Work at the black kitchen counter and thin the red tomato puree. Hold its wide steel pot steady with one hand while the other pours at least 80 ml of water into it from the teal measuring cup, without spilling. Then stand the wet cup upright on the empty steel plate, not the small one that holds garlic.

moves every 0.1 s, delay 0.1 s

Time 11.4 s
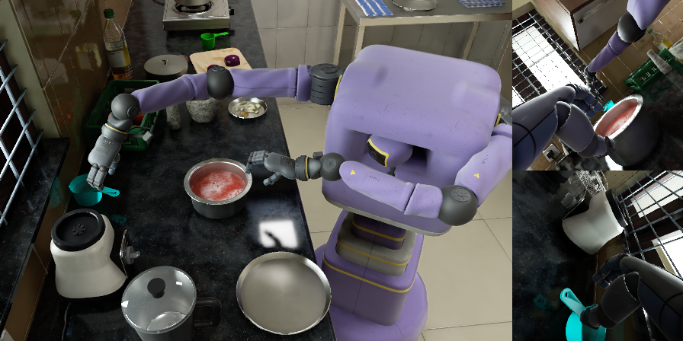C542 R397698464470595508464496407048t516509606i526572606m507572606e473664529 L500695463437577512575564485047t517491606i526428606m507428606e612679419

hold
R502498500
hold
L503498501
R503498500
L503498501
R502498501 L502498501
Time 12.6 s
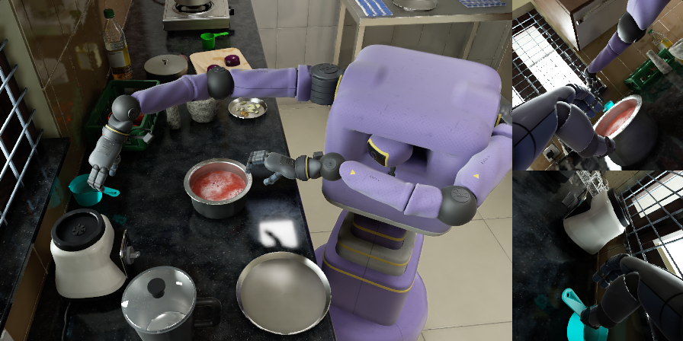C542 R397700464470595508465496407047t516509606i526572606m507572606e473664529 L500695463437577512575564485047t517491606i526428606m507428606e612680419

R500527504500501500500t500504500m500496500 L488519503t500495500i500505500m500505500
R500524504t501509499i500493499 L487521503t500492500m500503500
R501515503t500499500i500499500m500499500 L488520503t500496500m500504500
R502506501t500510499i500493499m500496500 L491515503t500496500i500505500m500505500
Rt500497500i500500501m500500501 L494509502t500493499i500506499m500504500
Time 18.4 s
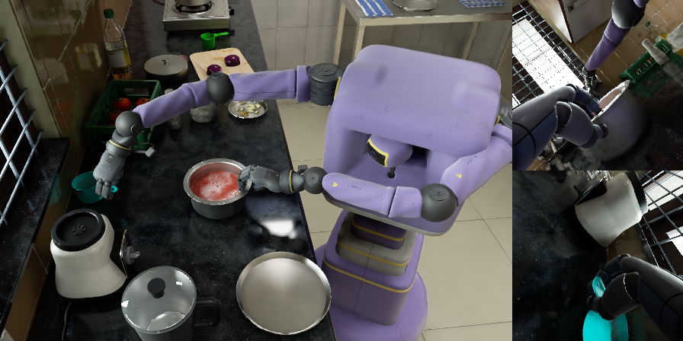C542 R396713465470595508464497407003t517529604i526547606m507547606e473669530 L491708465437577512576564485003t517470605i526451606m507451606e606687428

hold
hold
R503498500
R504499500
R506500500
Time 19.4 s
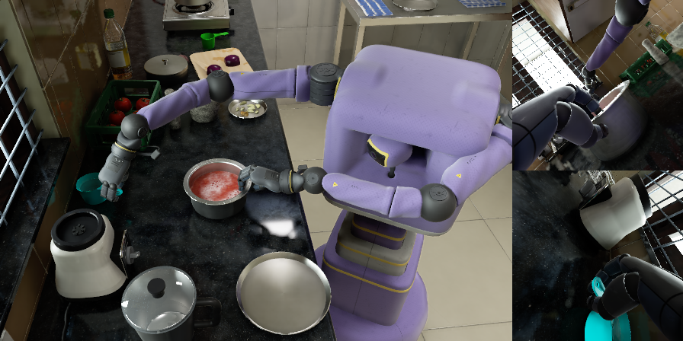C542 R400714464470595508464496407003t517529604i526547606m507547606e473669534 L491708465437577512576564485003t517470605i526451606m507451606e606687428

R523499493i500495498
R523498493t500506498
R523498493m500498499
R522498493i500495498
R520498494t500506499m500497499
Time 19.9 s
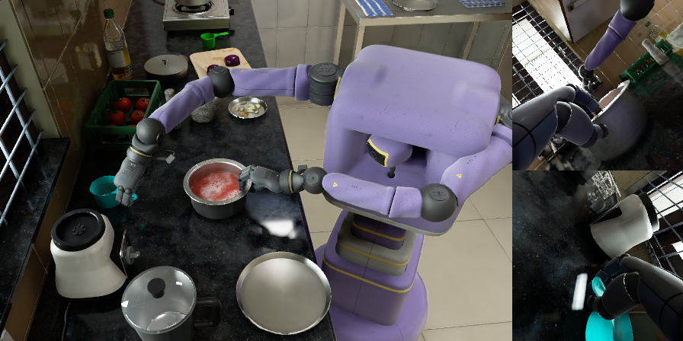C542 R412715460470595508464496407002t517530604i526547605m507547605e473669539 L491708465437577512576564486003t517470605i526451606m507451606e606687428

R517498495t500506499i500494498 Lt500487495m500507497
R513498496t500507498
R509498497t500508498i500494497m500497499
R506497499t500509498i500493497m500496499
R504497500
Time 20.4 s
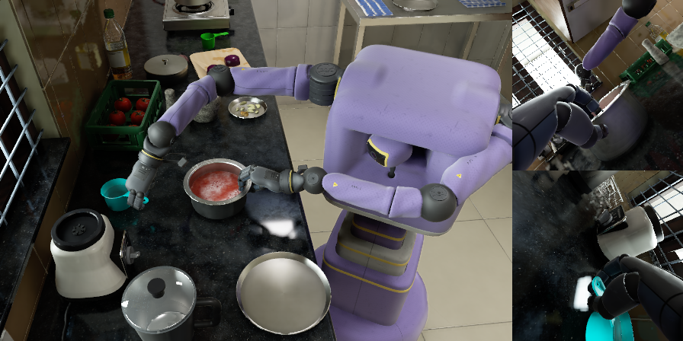C542 R419715457470595508464496407001t517530604i526547606m507547606e474669541 L491708465437577512576564486003t517470605i526451606m507451606e606687428

R503497500i500492497
Rt500509497i500492496
hold
Rt500507498i500493497
hold
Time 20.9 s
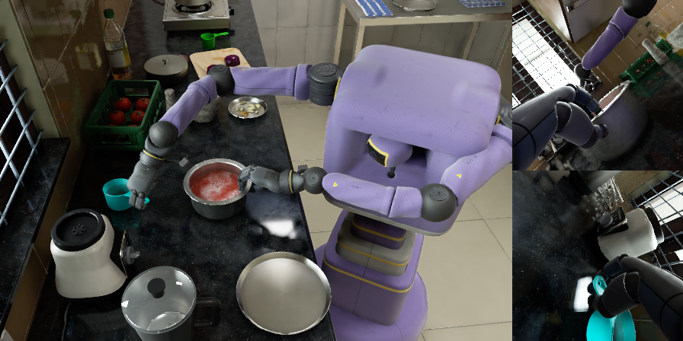C542 R420715457470595508464496407000t517532604i526545605m507545605e474669541 L491708465437577512576564486003t517470605i526452606m507452606e606687428

hold
hold
hold
Rt499506498i500494497
Rt499504499i500497499m500500501
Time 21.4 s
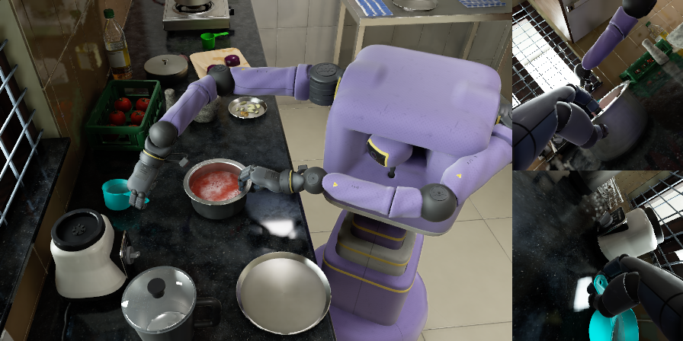C542 R420715457470595508464497407000t517533604i526543605m507543605e474669541 L491708465437577512576564486003t517470605i526452606m507452606e606687428

Rt499502500i500498500m500501501
Rt500501500i500499500
Rt501499500i500500499m500500499
Rt501497500i500502499m500502499
Rt500496500i500504500m500504500
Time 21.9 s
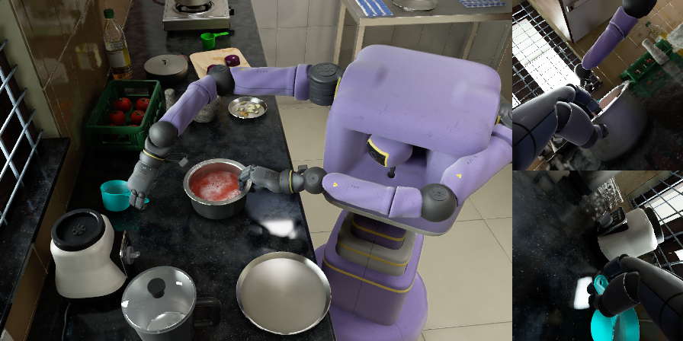C542 R420715457470595508464496407000t516532604i526544605m507544605e474669541 L491708465437577512576564486003t517470605i526452606m507452606e606687428

Ri500504500m500504500
Rt500498500
hold
Rt500498500i500503500m500503500
Rt500494501i500508501m500510501
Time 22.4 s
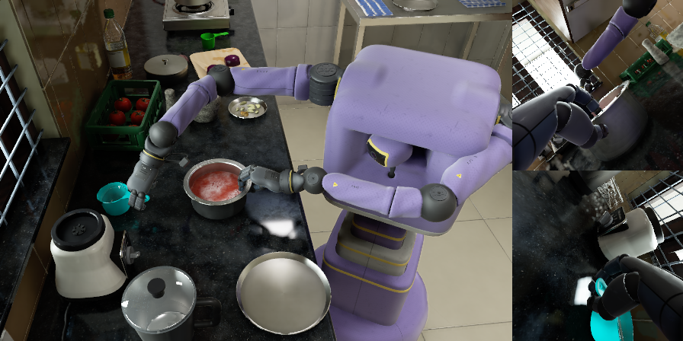C542 R420715457470595508464496407004t517528604i526548605m507548605e474669541 L491708465437577512576564486003t517470605i526452606m507452606e606687428

Rt500494501i500509501m500511501
Rt500495501m500508501
hold
Rt500499500m500501500
Rt500497500i500503500m500503500
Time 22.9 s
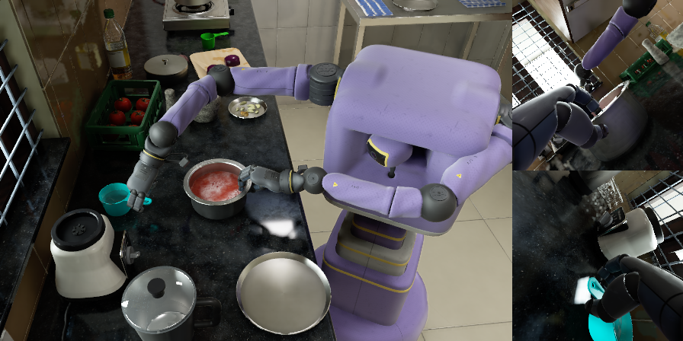C542 R420715457470595508464496407020t517522605i526558606m507558606e474669541 L491708465437577512576564486003t517470605i526452606m507452606e606687428

Rt500495500i500505500m500505500 Lt499488496
hold
hold
hold
hold
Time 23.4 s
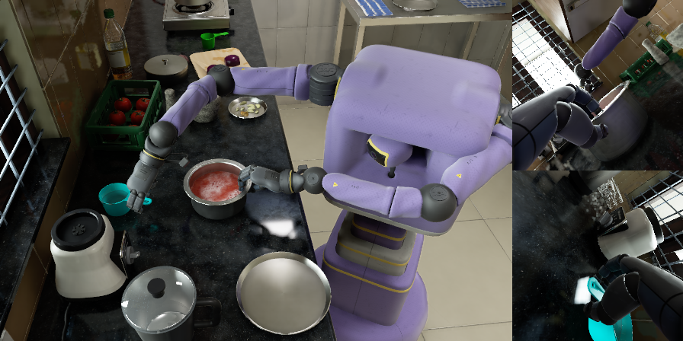C542 R420715457470595508464496407030t516518605i526563606m507563606e474669541 L491708465437577512576564486003t517470605i526452606m507452606e606687428

hold
hold
Rt500496501i500504501m500504501
Rt500482501i500517500m500517500
Rt499468496i500533495m500534494
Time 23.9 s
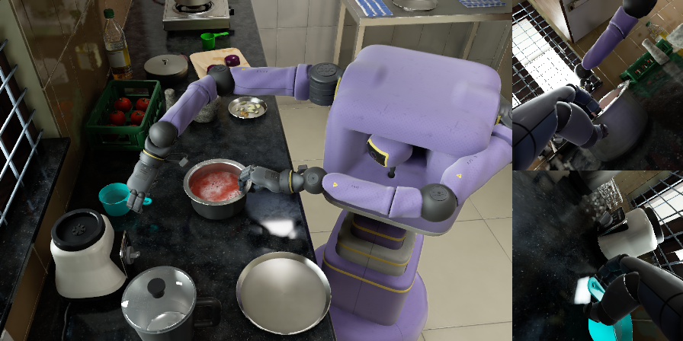C542 R420715457470595508464496407031t516517606i526564606m507564606e474669541 L491708465437577512576564486003t517470605i526452606m507452606e606687428

Rt501459486i500541488m500541488
Ri500535486m500535486
Rt499481487
Rt500492493
hold
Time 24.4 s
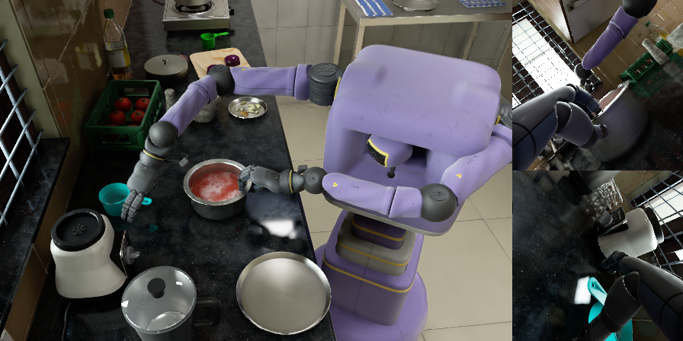C542 R420715457470595508464496407083t517473594i526610594m507610594e474669541 L491708465437577512576564486003t517470605i526452606m507452606e606687428

Rt501498498
hold
hold
hold
R498499502501502500500t500501501i500498501m500499501
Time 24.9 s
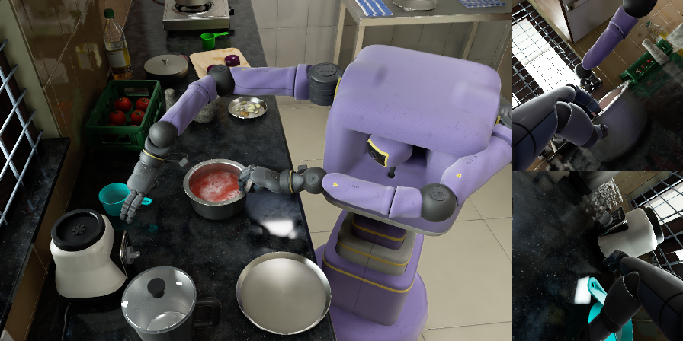C542 R420715457470595508464496407083t517469590i526613592m507613592e474669541 L491708465437577512576564486003t517470605i526452606m507452606e606687428

R493500504501504500500t500503503i500496502m500497501e499498493
R487500506500506501500t500501501i500498501m500498501e499498493
R481500509500509501500t500503503i500496502m500498501 L503498501499500501500
R478502511500510500500t500499499i500500501m500500501
R476502511500511501500t500502502i500496503m500496503
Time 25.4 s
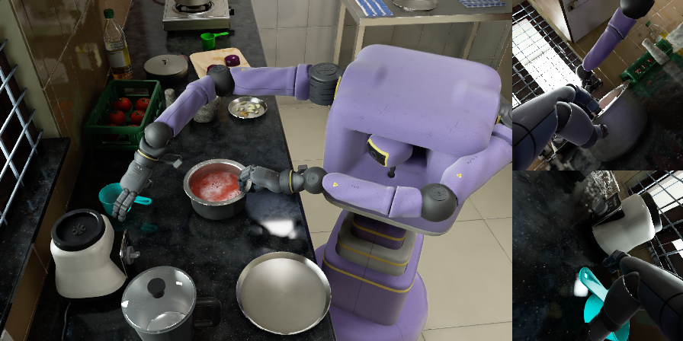C542 R413716459471595512455497411083t517471592i526611594m507611594e473668539 L491708465437577512576564486003t517470605i526452606m507452606e606687428

R477501510500511501500t499500500i500499500m500500501
R479500510500510501500t500504503i500496502m500498501
R485500508500507501500t500503503i500496504m500496504
R491499505501505500500t500503503
R497498502t500502502i500496503m500496503
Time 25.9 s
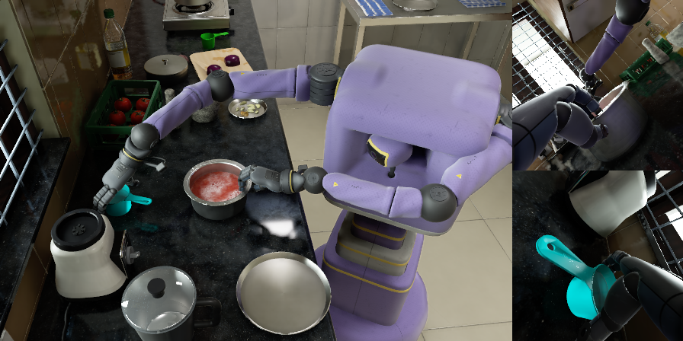C542 R401717464473595517440497420083t517474594i526607596m507607596e473670534 L491708465437577512576564485003t517470605i526452606m507452606e606687428

Rt500502501i500496502m500496502
Rt500502502
Rt500502502
R502498501t500501501m500500501
Rt500505502i500494502m500497501 Lt501482493i500516492m500509496
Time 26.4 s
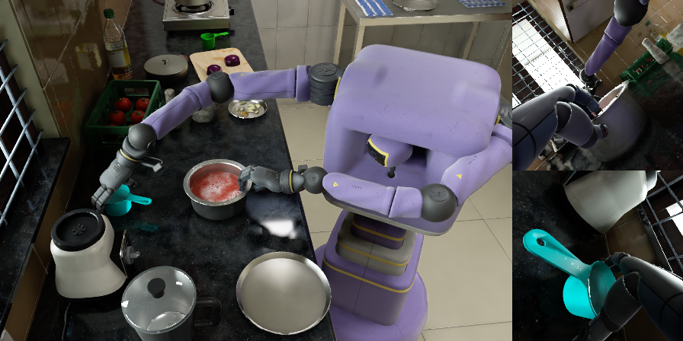C542 R400718465474595518438498422083t517477598i526602600m507602600e473670532 L491708465437577512576564486003t517470605i526452606m507452606e606687428

Rt500501501i500496503m500496503 Lt502476489i500519488m500511494
Rt500504502i500496503m500496503 Lt502475489
Rt500503502i500497503m500497503 Li500520488m500512494
Ri500496503m500496503
Rt500503502i500495503m500495503
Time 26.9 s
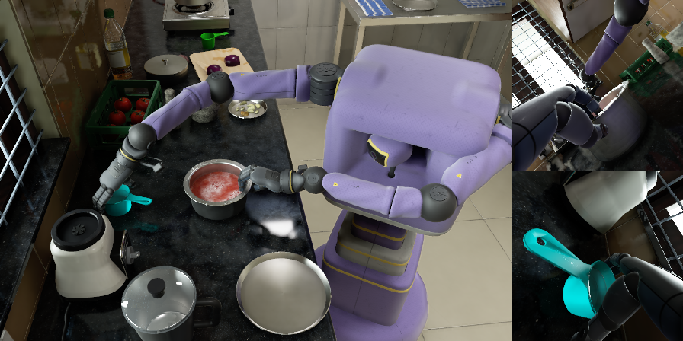C542 R400718465473595518438498422083t517481600i526598603m507598603e473670532 L491708465437577511576564486002t517470605i526452606m507452606e606687428

Rt500503501i500494502m500494502
Rt500503501i500494501m500494501
Rt500506503i500495501m500495501
Rt500504502i500494500m500501500
Rt500504502i500494500
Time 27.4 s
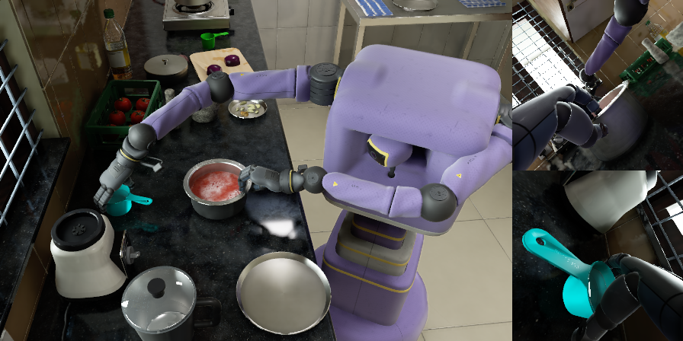C542 R400718465474595518438498422083t517486602i526590606m507590606e473670532 L491708465438577511576563485001t517469605i526452606m507452606e606687428

Rt500509502i500492501m500495501
Rt500521503i500482501m500490501
Rt501531503i500474500m500486501
hold
Rt501531502i500470496m500481499
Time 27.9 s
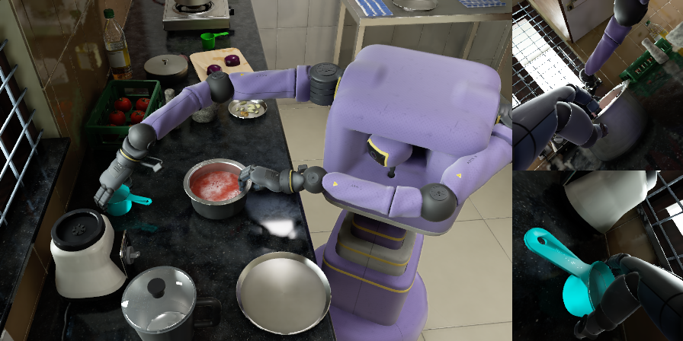C542 R400718465473595518438498422076t517495605i526586607m507586607e473670532 L491708465438577512576563485001t517470605i526452606m507452606e606687428

hold
Rt501528502
Ri500474498
hold
R502495500
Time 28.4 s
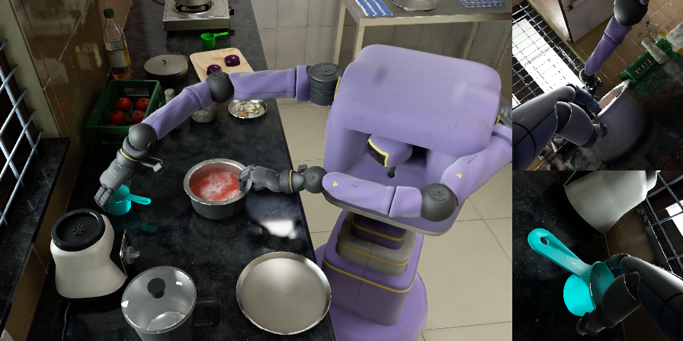C542 R400718465473595518438498422071t515497606i526584607m507584607e473670532 L491708465438577512576563485001t517470605i526452606m507452606e606687428

R503492500
R506487500499501501500
R511483500499503501500
R516479498500505500500
R522476497500506500500t503528502
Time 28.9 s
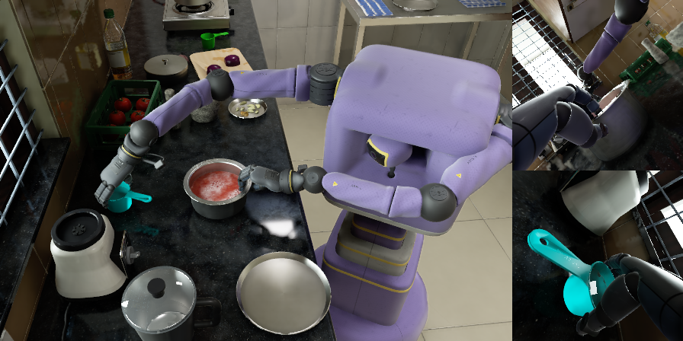C542 R402714465473595518436497423071t515497606i526584607m507584607e473668534 L491708465438577512576563485001t517470605i526452606m507452606e606687428

R528473497500508500500
R532473497500510500500
R535473495500511500500t502532501i500473497m500484499
R537475495500511500500e500493498
R538478495500511500500e499492493
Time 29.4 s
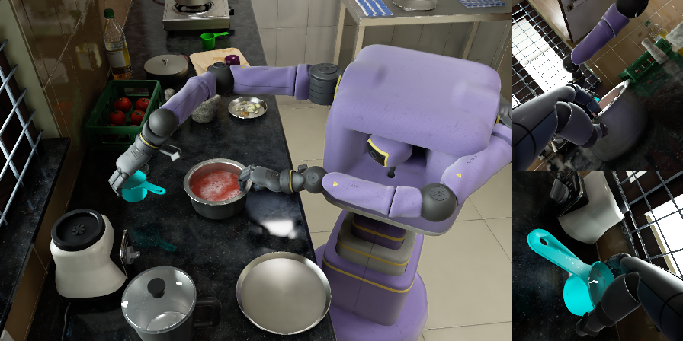C542 R416701463477595522425497434072t516496606i526584607m507584607e473665538 L491708465438577512576563485001t517470605i526452606m507452606e606687428

R539481495501512500500e499494490
R540486494501512500500e499496488
R541489494500511500500
R543492494500511500500
R544495495500511500500
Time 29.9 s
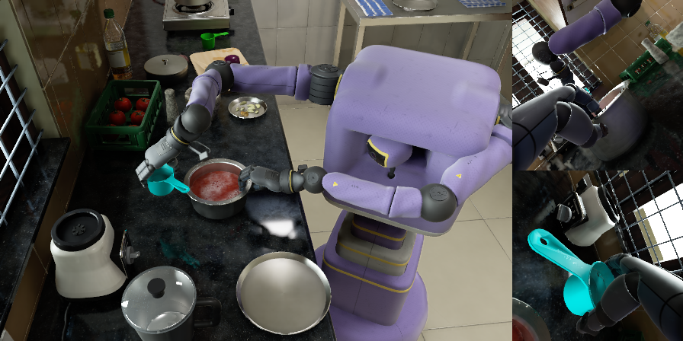C542 R438693460482595527412497452071t516498606i526584606m507584606e473662534 L491708465438577512576563485001t517470605i526452606m507452606e606687428

R543497494500511500500
R542498495500511500500
R539499495499510499500
R534499496497509499500e502496482
R527498496496507500500e502491487
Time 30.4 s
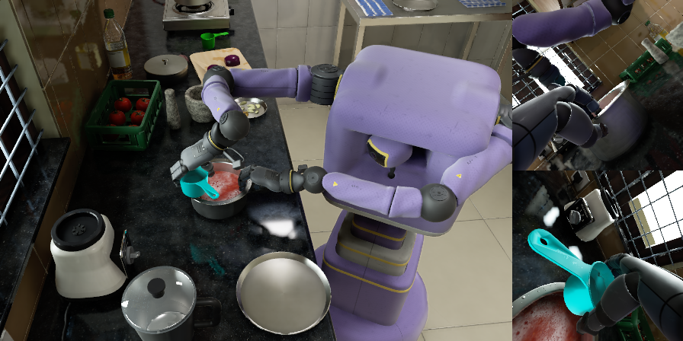C542 R460692457488595529404497471071t516498606i526584606m507584606e473662525 L491708465438577512576563485001t517470605i526452606m507452606e606687428

R521498497496505500500e501491493
R514499498496504500500e500494498
R508498499496502500500e500496501
R504498500497501500500e500497502
R502498501498500500500e500496503
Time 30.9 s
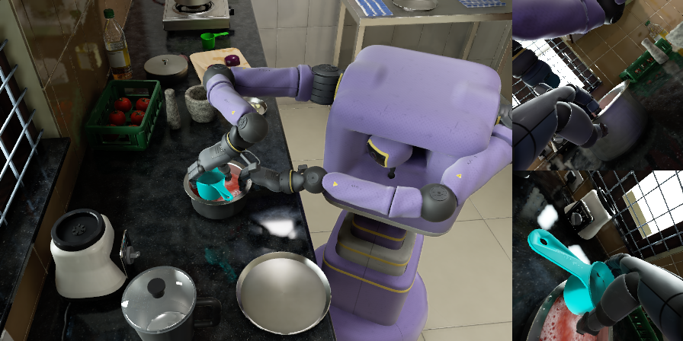C542 R470693455491597523402495481071t516498606i526584606m507584606e474658522 L491708465438577512576563485001t517470605i526452606m507452606e606687428

hold
hold
R502498500
hold
hold
